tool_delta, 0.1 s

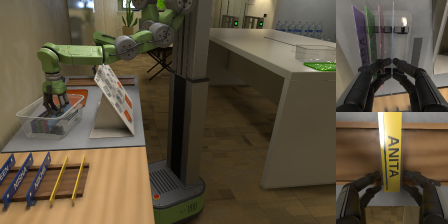R -461 508 1766, -1 100 0, -98 -1 -18, 51, tips 18 -33 146, 18 33 147, -18 33 146, -18 -33 146. L -476 472 1021, -4 100 1, 99 4 -10, 0, tips 19 8 147, 18 -8 146, -18 -7 147, -18 8 147. Base. Camera 1410, 1 41 91, 100 -3 0

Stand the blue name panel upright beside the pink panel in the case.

R500500500500500500499t500499500i500500500m500500500r500500500 L500501506503500500500t500488495i500516493m500517492r500482491 B500500500
